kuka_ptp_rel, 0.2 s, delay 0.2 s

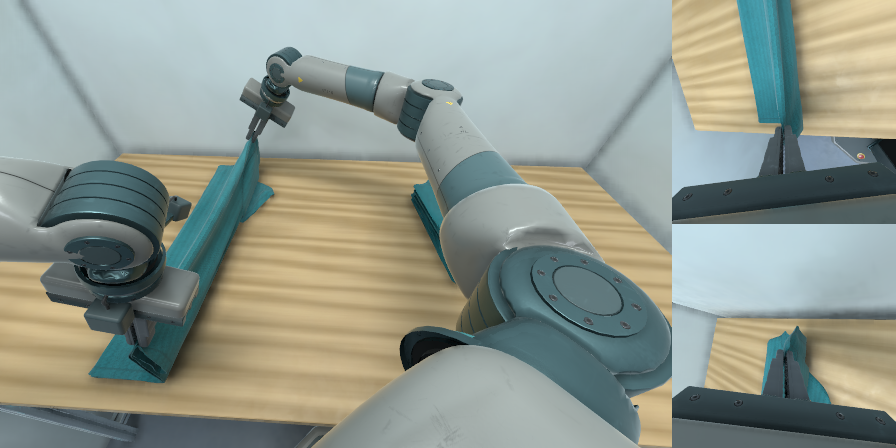R joints 88 48 -82 72 -96 58 -107, 852 -380 140, 57 21 -79, -58 -59 -57, 4. L joints 115 8 -102 130 98 -90 73, 425 44 144, 26 28 -92, -64 -66 -39, 4. Torso joints 609. Base. Head -42 45. Camera 116 -57 536, 52 -47 -71, -67 -74 0

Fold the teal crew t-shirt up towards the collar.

R: PTP_REL {A1 -2.00, A2 2.10, A3 0.25, A4 1.94, A5 -0.08, A6 -2.42, A7 -0.11}
R: GRIP(5.5)
L: PTP_REL {A1 -1.04, A2 -4.18, A3 -1.51, A4 -0.33, A5 -0.99, A6 -0.59, A7 3.78}
L: GRIP(6.2)
